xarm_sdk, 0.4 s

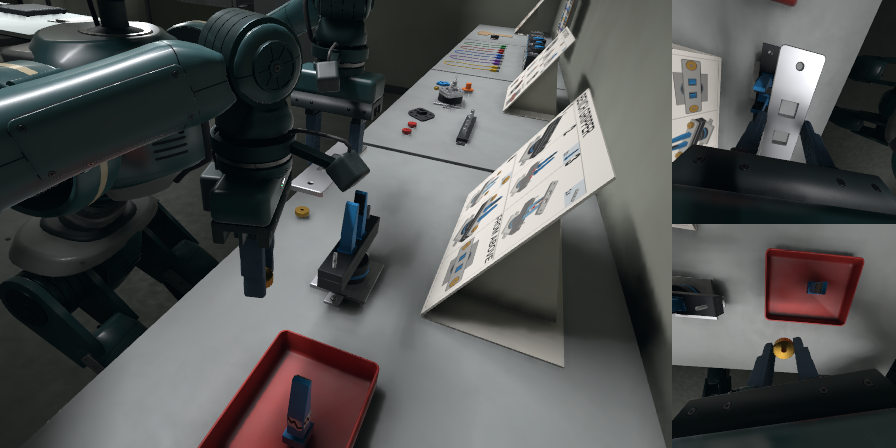R 360 -293 152, 0 0 -100, 13 -99 0, 27. L 386 -72 189, 0 0 -100, -98 18 0, 47. Base. Camera 485 -604 428, -13 83 -54, 98 20 7
right.set_servo_cartesian([359.9, -292.8, 152.2, 179.9, -0.2, 7.5])
right.set_gripper_position(205)
left.set_servo_cartesian([386.4, -71.5, 188.8, -179.8, 0.2, -100.3])
left.set_gripper_position(366)
base.move(0.0, 0.0, 0.0)

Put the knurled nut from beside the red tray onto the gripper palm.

right.set_servo_cartesian([360.0, -292.9, 153.3, 179.9, -0.2, 7.3])
right.set_gripper_position(0)
left.set_servo_cartesian([383.4, -81.2, 170.9, -179.7, -0.1, -100.2])
left.set_gripper_position(289)
